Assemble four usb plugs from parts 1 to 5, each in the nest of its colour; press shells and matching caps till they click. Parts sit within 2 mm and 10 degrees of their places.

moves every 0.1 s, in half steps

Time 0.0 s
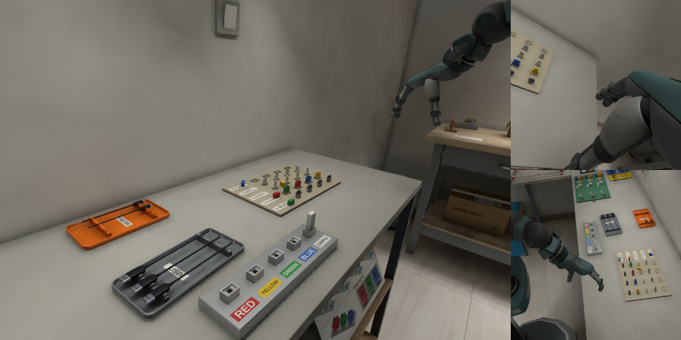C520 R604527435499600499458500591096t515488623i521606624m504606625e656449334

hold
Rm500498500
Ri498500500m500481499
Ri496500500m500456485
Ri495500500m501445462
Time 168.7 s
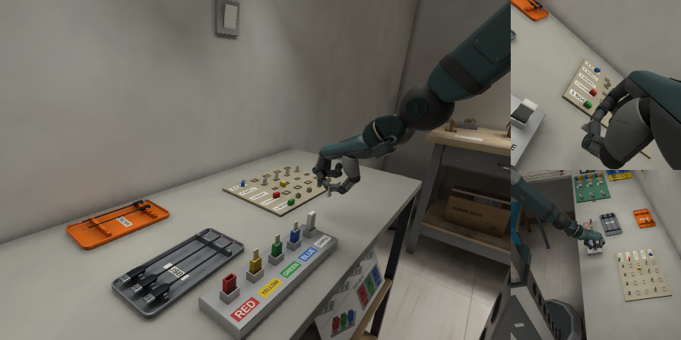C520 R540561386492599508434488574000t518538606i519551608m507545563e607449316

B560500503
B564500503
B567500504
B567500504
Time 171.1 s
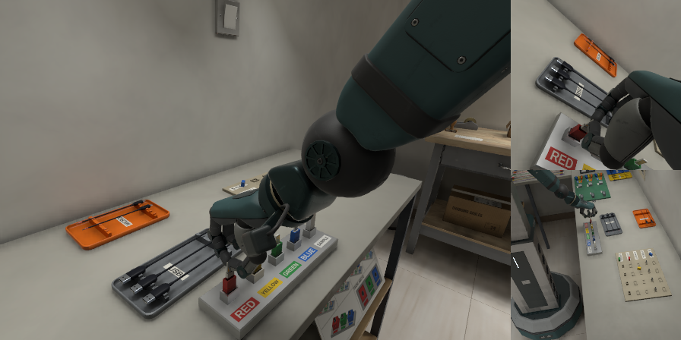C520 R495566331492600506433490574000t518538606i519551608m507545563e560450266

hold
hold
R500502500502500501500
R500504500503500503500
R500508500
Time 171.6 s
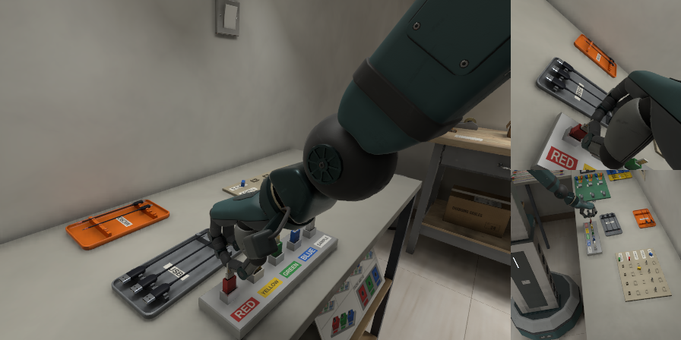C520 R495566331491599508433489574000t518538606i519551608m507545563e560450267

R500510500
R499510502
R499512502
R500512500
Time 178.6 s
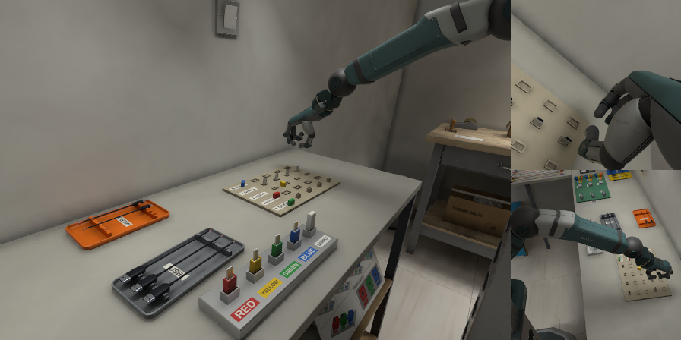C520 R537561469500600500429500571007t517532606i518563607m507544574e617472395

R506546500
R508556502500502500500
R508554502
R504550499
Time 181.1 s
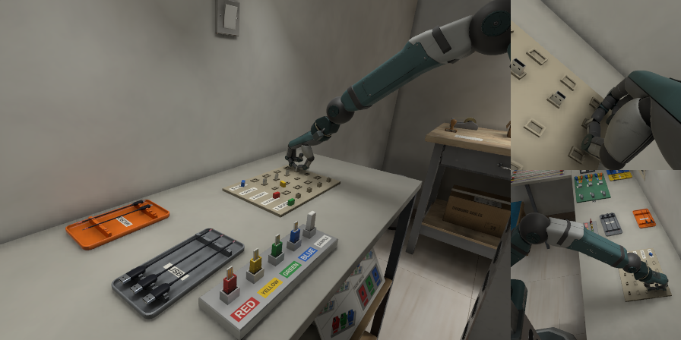C520 R538579469500600500430500571000t517537606i519553608m507544568e613478399

R500486500i501496498m500500497
R502468501m500500497
R503448497
R513430485501500503500
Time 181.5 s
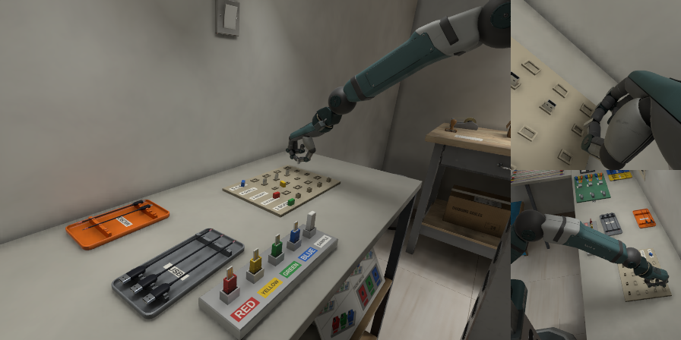C520 R539571469500600500430500571000t517537606i519553608m507544565e615475397

R528426471
R546444454503500503500
R562470438503500503500
R571488428503500503500
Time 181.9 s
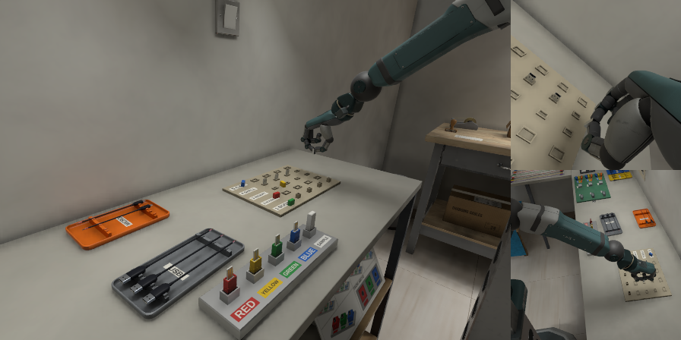C520 R550561458497600503430496571000t517537606i519553608m507544565e625463387

R574496425501500503500
R574500425501500503500
R572502426501500503500
R571502428501500503500
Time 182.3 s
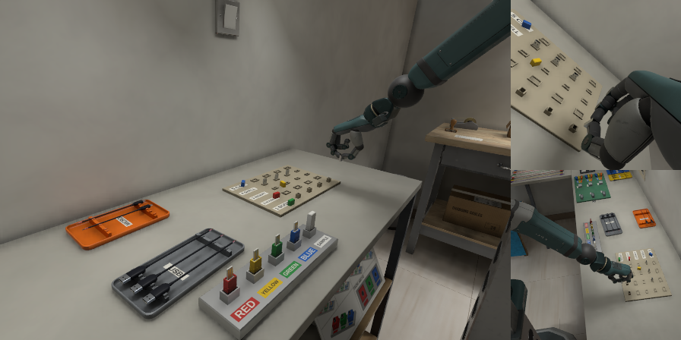C520 R563560444495600505430493571000t517537606i519553608m507544565e636454375

R568502431501500503500
R558500443501500503500
R544500455
R522500476500500500500
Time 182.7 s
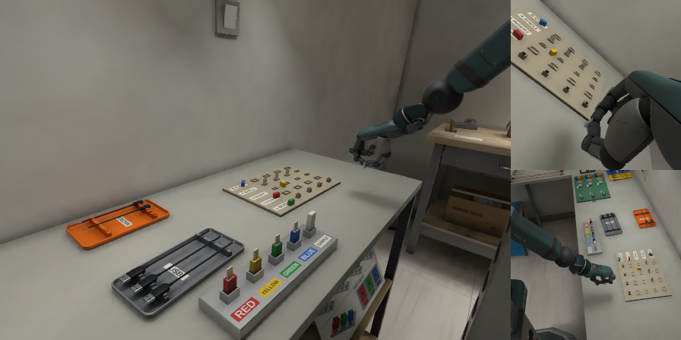C520 R576561431493600507431490571000t517537606i519553608m507544565e646449365

R507500492
hold
hold
hold
B506500500
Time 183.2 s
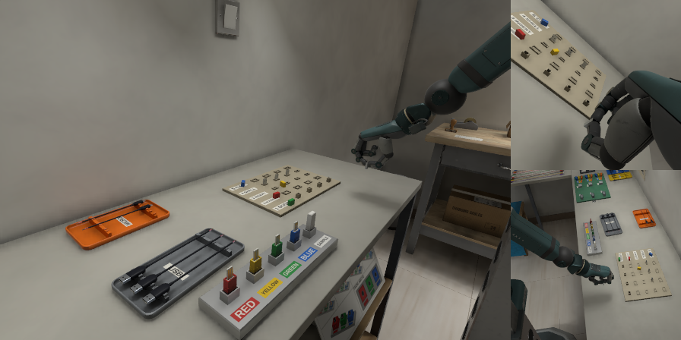C520 R577561430493600507431490571000t517537606i519553608m507544565e647449364

B516500501
B528500502
B538500502
B547500503
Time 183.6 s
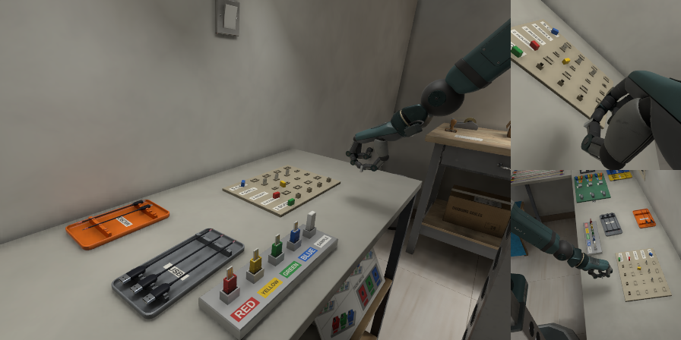C520 R570561422493600506430490571000t517537606i519553608m507544565e640449356

B554500504
B560500505
B565500505
B567500505
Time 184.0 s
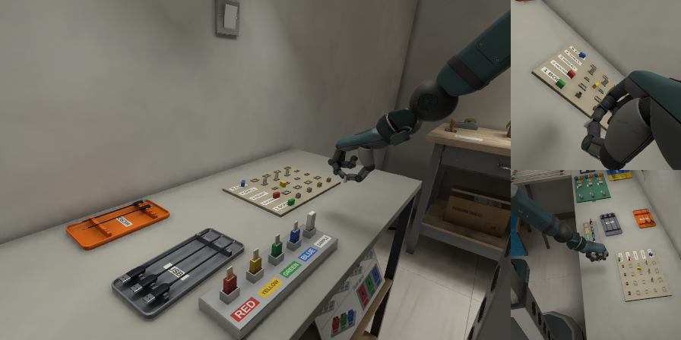C520 R552561401493600506429490570000t517537606i519553608m507544565e624449336

B566500504
B563500504
B559500504
B554500504
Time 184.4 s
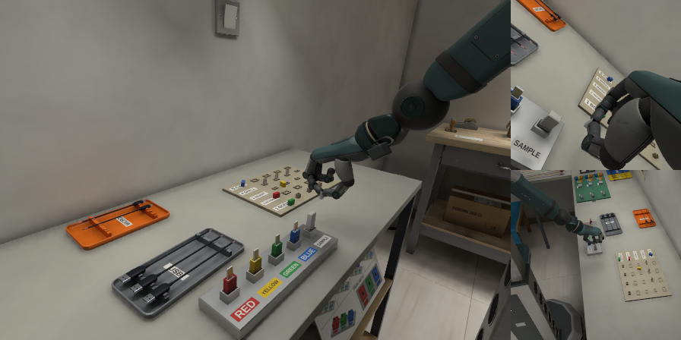C520 R534561379493600506429490569000t517537606i519553608m507544565e606449315

B547500503
B537500503
B526500502
B515500501
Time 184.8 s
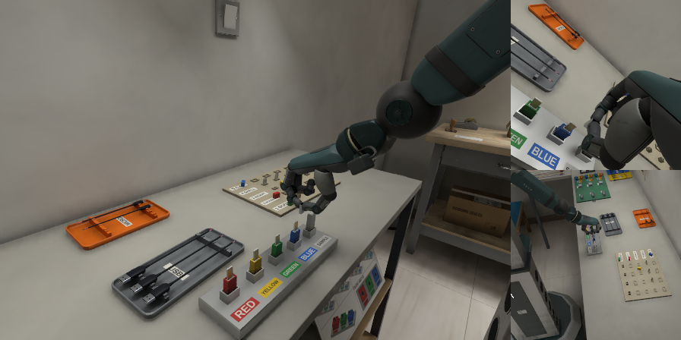C520 R523561365493600506428490569000t517537606i519553608m507544565e596449301

hold
hold
hold
Rt501503499m500501499
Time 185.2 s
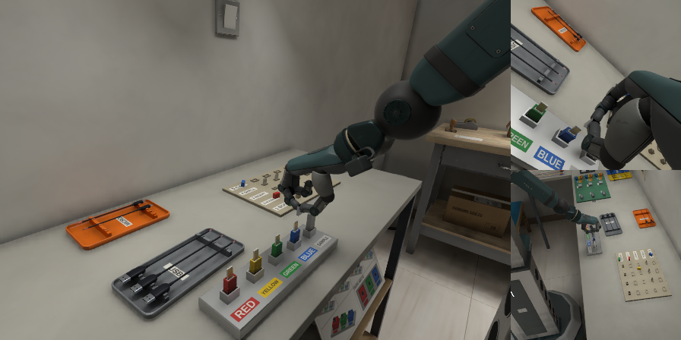C520 R523561364493600506428490569000t517537606i519553608m507544565e595449300

hold
hold
R496506499
R493510496498500499500
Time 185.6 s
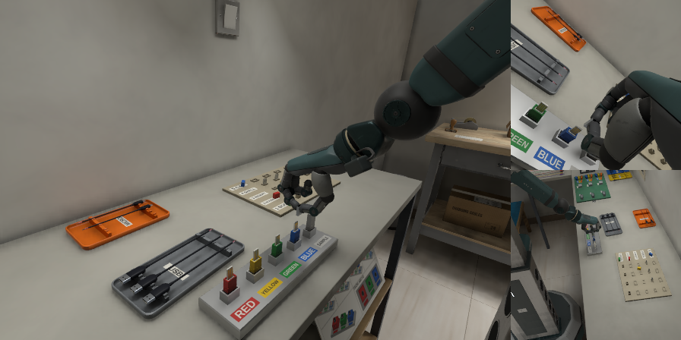C520 R522561364493600506428490569000t518537606i519553608m507545564e595449301

R495512496
R498510499
hold
hold
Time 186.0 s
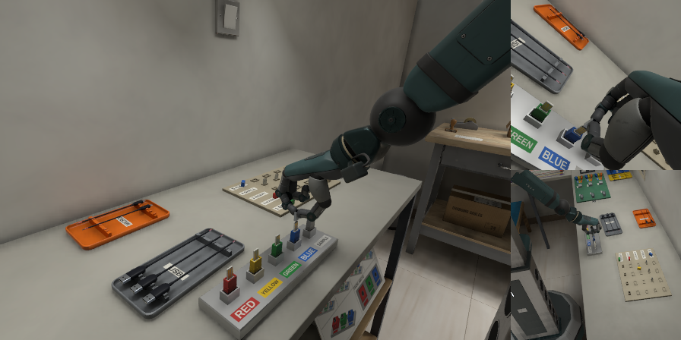C520 R522563363493600505428491569000t518537606i519553608m507545564e593450302

R499500497
hold
hold
R500500500500500500500
R500500500502500501500
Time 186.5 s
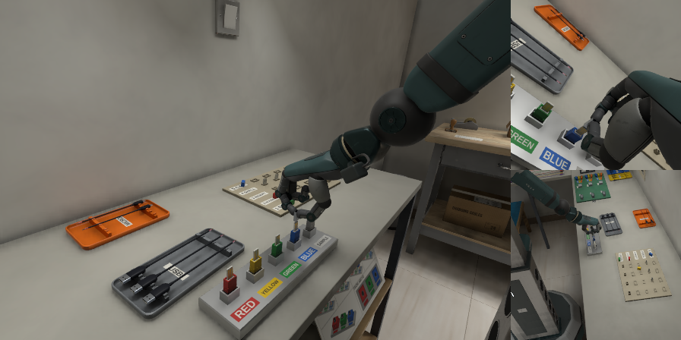C520 R521563363493600505428491569000t518537606i519553608m507545564e593450302

R501502498506498502500
R500504500506498502500
R499506502
R499508502
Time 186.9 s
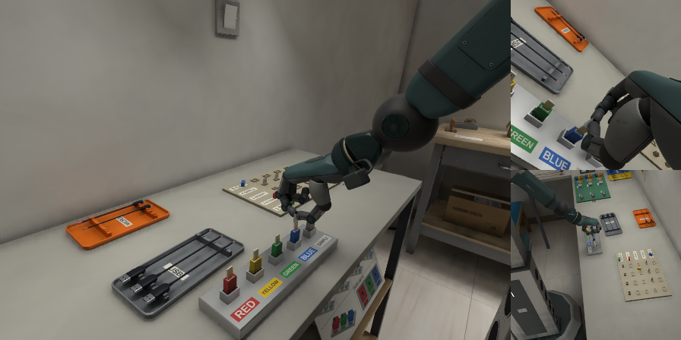C520 R521564363491599508427488568000t518537606i519553608m507545564e593450302

R500508500500500500500
R500506500
R500504500
hold
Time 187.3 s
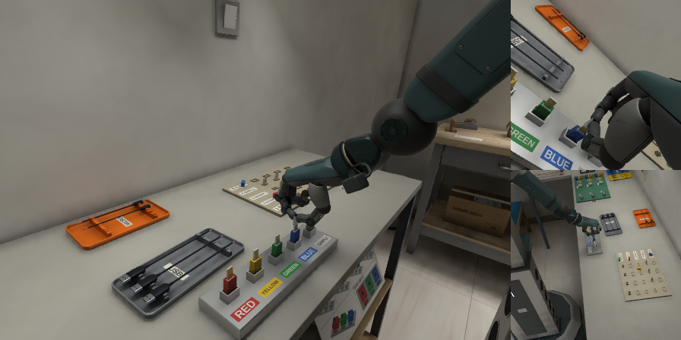C520 R521565363491599508427488568000t518537606i519553608m507545564e592450303

hold
hold
hold
R501504498
R501510498
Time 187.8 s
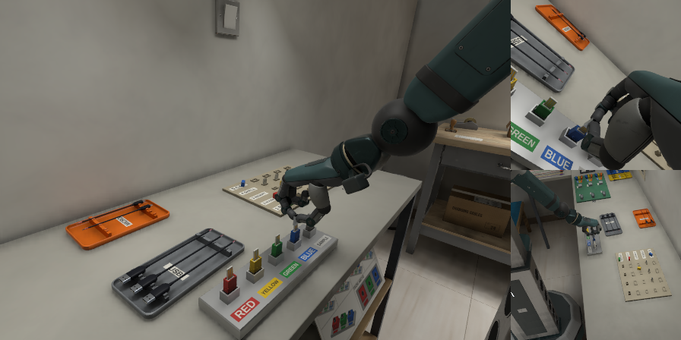C520 R521565363491599508427488568000t518537606i519553608m507545564e592450303

R501512498
R501512498
R501510498
R500508500
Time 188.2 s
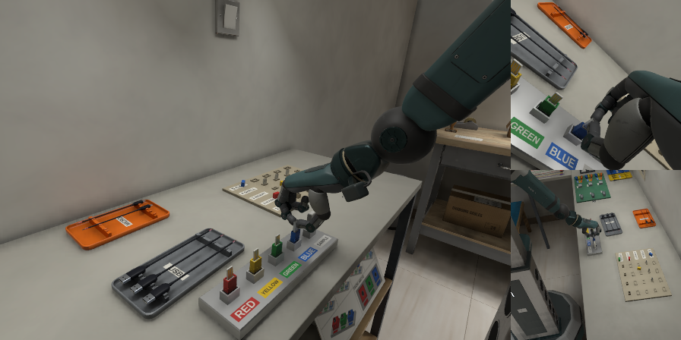C520 R522568363491599508427488568000t518537606i519553608m507545564e590451305

R500506500
R500506500
R500506500
hold
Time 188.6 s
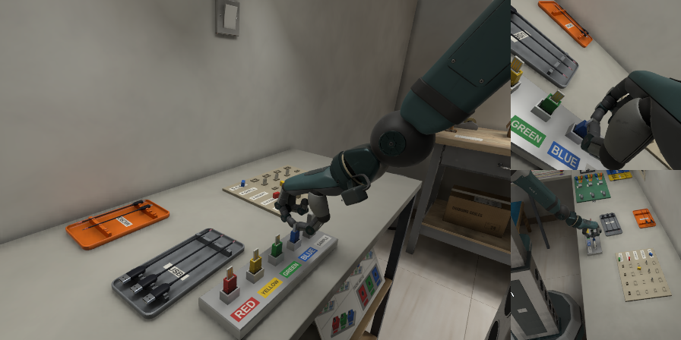C520 R522569363491599508427488568000t518537606i519553608m507545564e590451305

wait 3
Rt500501500i500498499
Rt500500501i500499500
Rt500498500i500502500
Rt500495501i500504500
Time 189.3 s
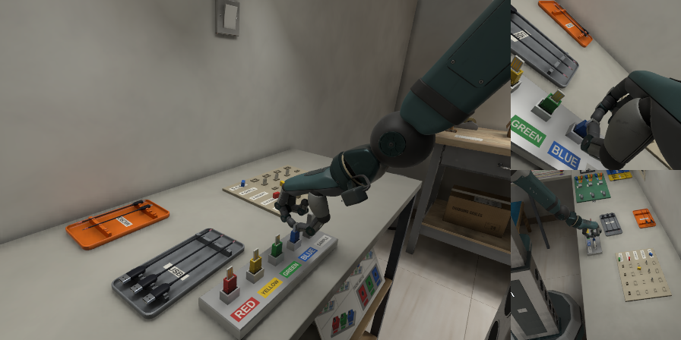C520 R522569363491599508427488568000t518536606i519554608m507545564e590451305

R500500500
Rt500498500i499505500m500500502
Rt500502500m500499505
Rt500502500m500500506
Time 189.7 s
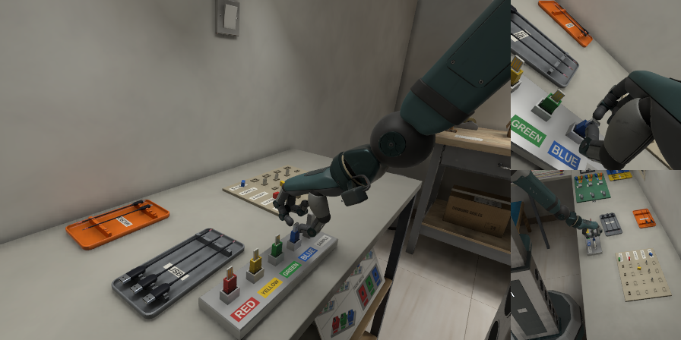C520 R522569363491599508427488568003t518534606i518559608m507544568e590451305

R500496500m499500506
R500490500m499499505
R500486500
R501488498m500500502
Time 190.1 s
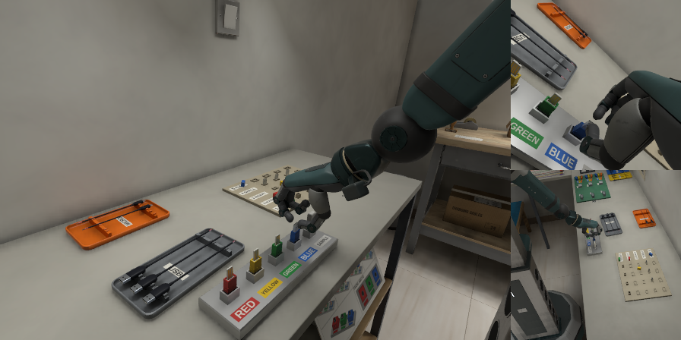C520 R522567363491599508427488568002t518534607i518560608m506543573e591450304

R501492498
hold
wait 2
Rt500504500i500495500
hold
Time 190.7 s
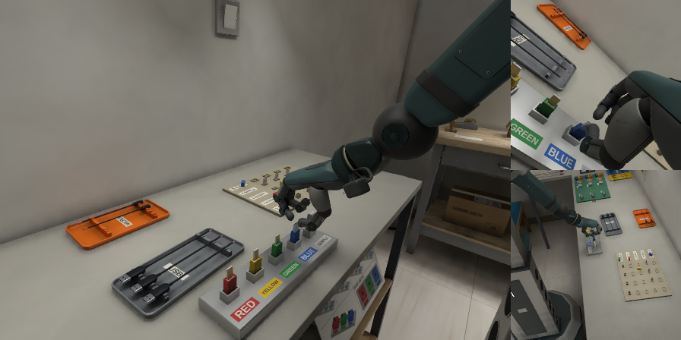C520 R522566363491599508427488568001t518535607i518559608m506544574e591450304

Rt500504500i501495500
Ri501495500
Ri501495500
Rt500498500i500499500
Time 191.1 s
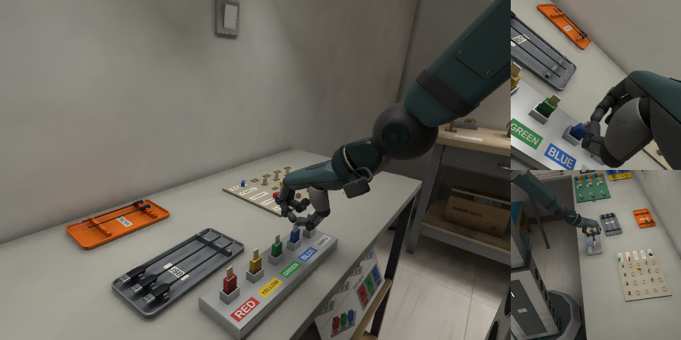C520 R522566363491599508427488568000t518539607i519552608m506544574e591450304

Rt501504497i501494497m500500499
Rt501512493i502488492m500500497
R500502500t503519488i504483487
R500508500t502516491i503487491m500500497
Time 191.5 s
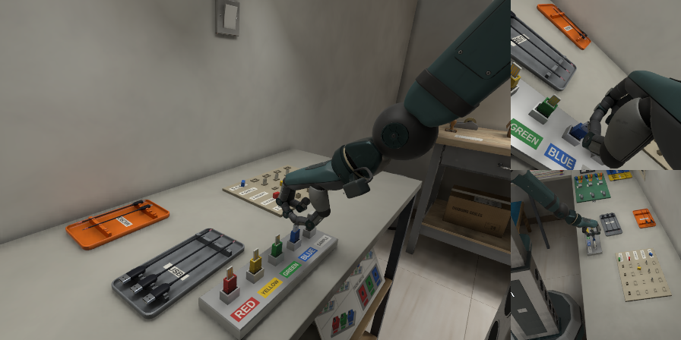C520 R522567363491599508427488568000t518540606i520550607m506544571e591450304

R500514500t502511494i502491494m500500497
R503520499t501506496i501495496m500500497
R503528499t502513492i503489492m500500497
R503532499t503519488i504483488m500500497
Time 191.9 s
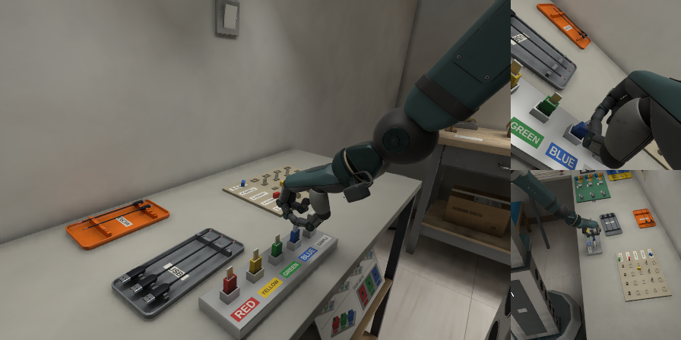C520 R522568363490599508427487568000t518540604i520551605m506544568e590450305

R501534498m500500497
Rm500500497
R501526498t503519490i504482490m500500497
R503516499m500501498
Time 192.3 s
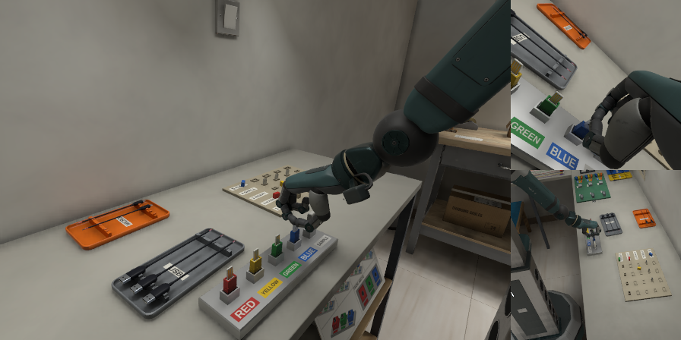C520 R522568363490599508427487568000t518540603i520551605m506544564e590451305

R503506499
R500500500t503519489m500501499
R500496500i504483488
Rt503519487i504483487
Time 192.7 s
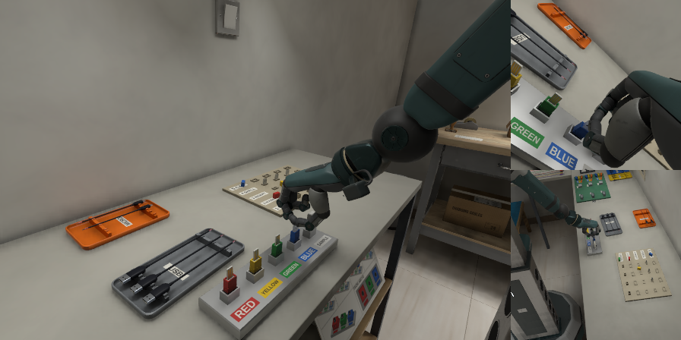C520 R522567363491599508427488568000t517541606i519550607m506545563e591450304

Rt503520486
Ri504483486
hold
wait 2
R500482500
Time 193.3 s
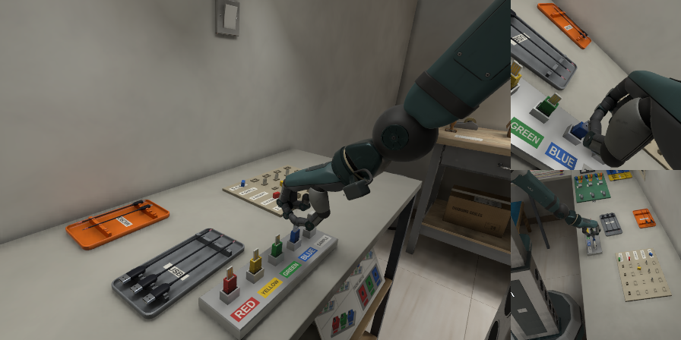C520 R522567363491599508427489568000t517541606i520550607m506545562e591450304

R497466503t503515489i503487489m500499502
R477468520499500497500t501504495i501499496m500498504
R455480542497500497500t500492501i499511500m500497508
R437492560495500494500t500488502i498514501m500500506
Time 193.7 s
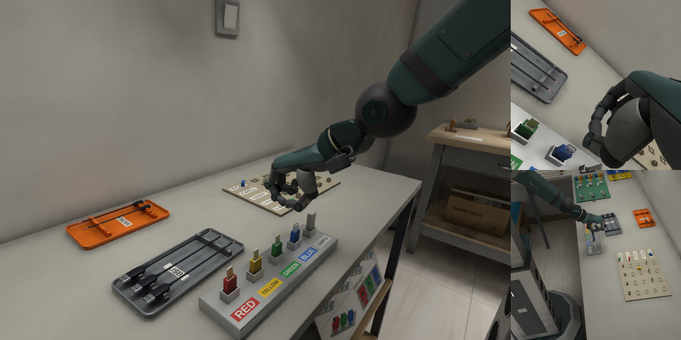C520 R515561369493600506427491568000t518538605i519556606m506542568e591450304

R431498566t500489503i499511502m500500506
R428500568497500497500t500495500i499505501m500501505
R428500568497500497500
R428500568497500497500
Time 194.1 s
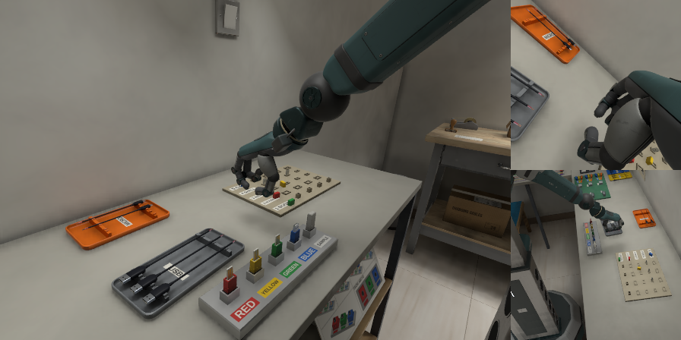C520 R500561383497600503427495568008t517530606i518564608m506543574e579457315

R428500568497500497500t500501500i500499500
R429500566497500497500
R432500562497500497500t500501500
R443500553
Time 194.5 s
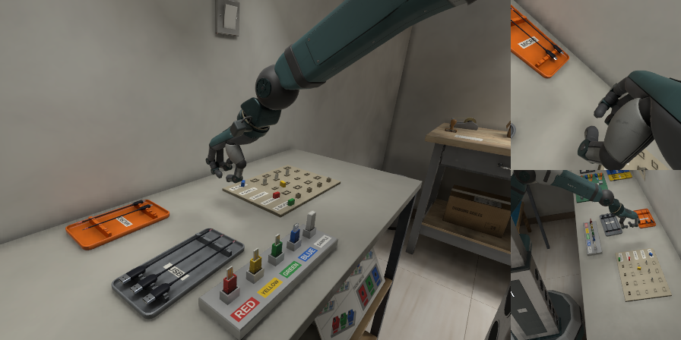C520 R485561397500600500427500568007t518531606i518563608m506544574e568467326

R458500539500500500500
R478498522
hold
R500500500
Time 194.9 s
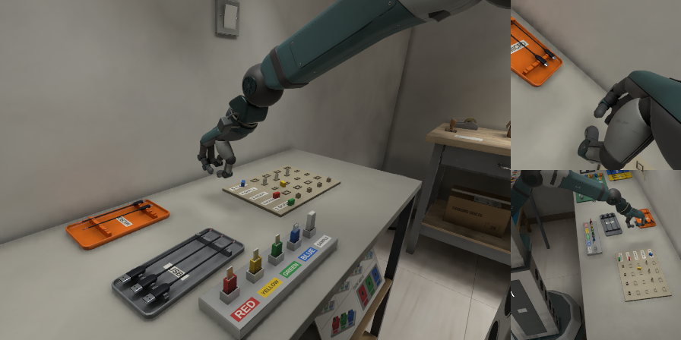C520 R481561401500600500427500568007t518531606i518563608m506544574e564472329

R500500500500500500500
R500500500
hold
hold
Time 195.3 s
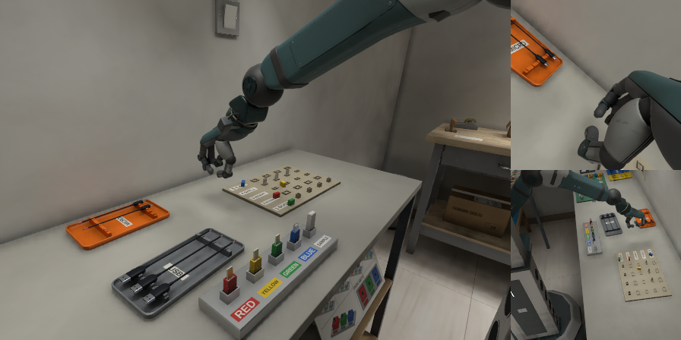C520 R481561401500600500427500568007t518531606i518563608m506544574e564472329

B494500499
B482500498
B469500497
B459500495
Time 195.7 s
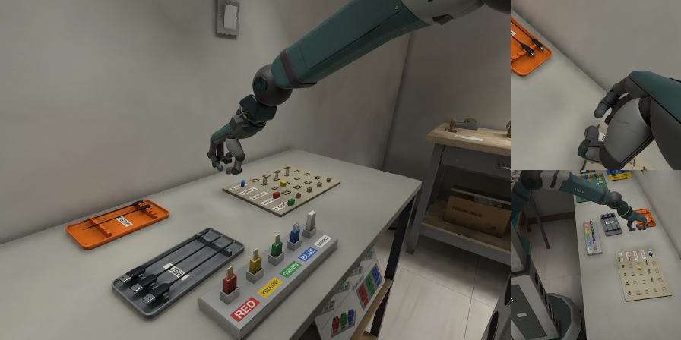C520 R486561407500600500427500568007t518531606i518563608m506544574e568472335

B449500493
B442501493
B437501493
B436500494
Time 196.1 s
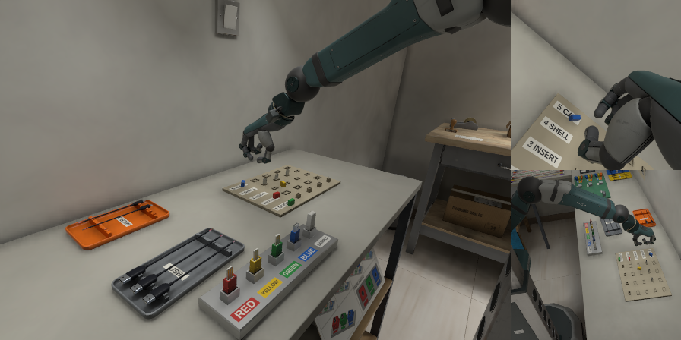C520 R506561432500600500429500570007t518531606i518563608m506544574e584472355

B437500494
B440501493
B446501493
B454500496
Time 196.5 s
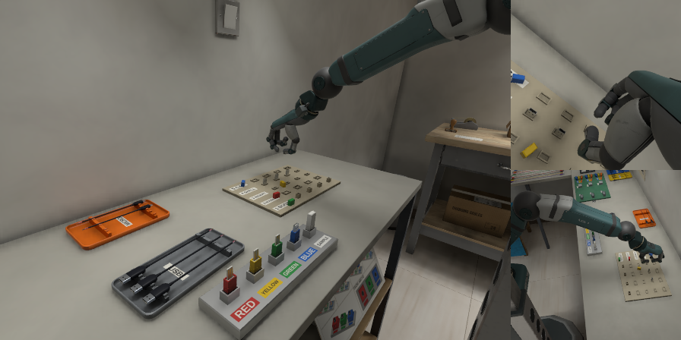C520 R524561453500600500430500571007t518531606i518563608m506544574e601472376

B464500498
B475500497
B488500498
hold
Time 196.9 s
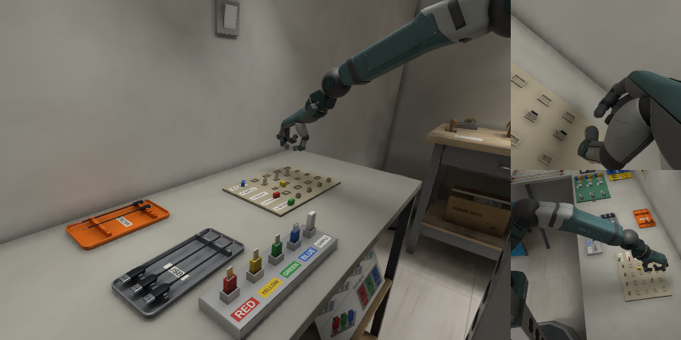C520 R530561461500600500430500572007t518531606i518563608m506544574e609472385

hold
hold
hold
R500500500
hold
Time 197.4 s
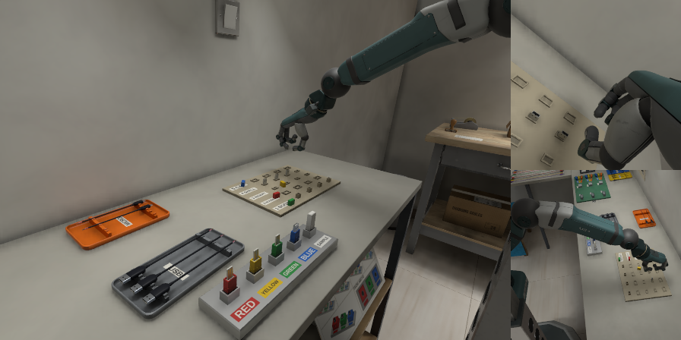C520 R530561460500600500430500572007t518531606i518563608m506544574e609472385

hold
R499524497
R497546495
R495558494
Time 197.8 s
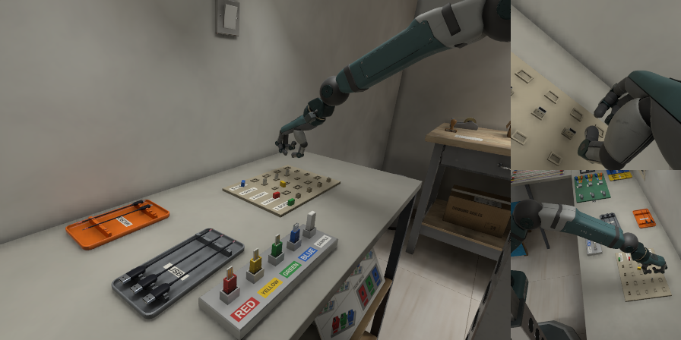C520 R530567460500600500430500572007t518531606i518563608m506544574e608474386

R495554496
R497550497500498500500
R499540497
R501530498
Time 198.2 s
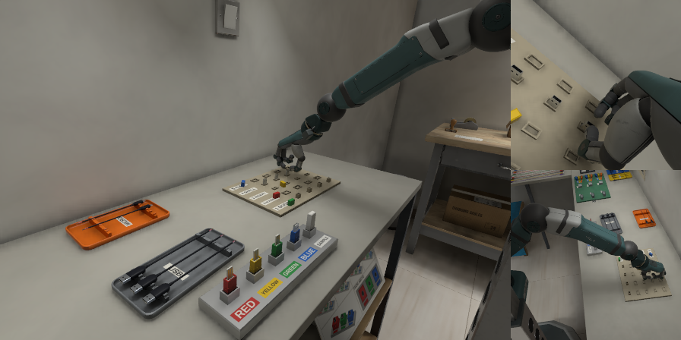C520 R529577459500600500430500571007t518531606i518563608m506544574e605478388

R500520500
R500512500
hold
hold
hold
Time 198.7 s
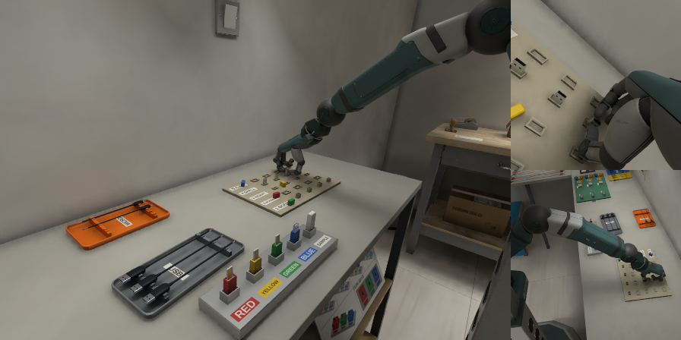C520 R529579459500600500430500571007t518531606i518563608m506544574e604479389

Rt500504500i500495500
hold
Rt500504500i500495500
Ri501495500
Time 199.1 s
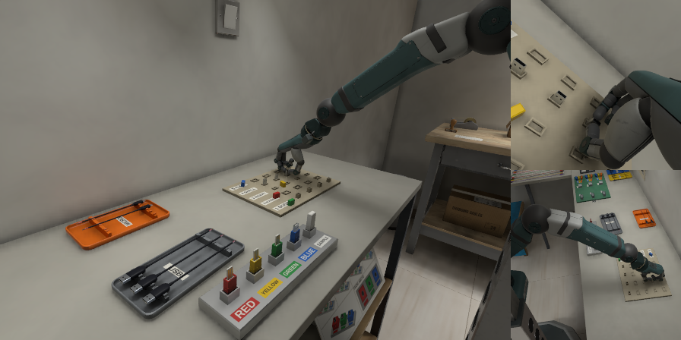C520 R529579459500600500430500571001t518535606i518558608m506544574e604479389

Rt500502500i501495500
Rt500497500i501495500
Rt500498500i500499500
Rt500501499i500498499m500500499
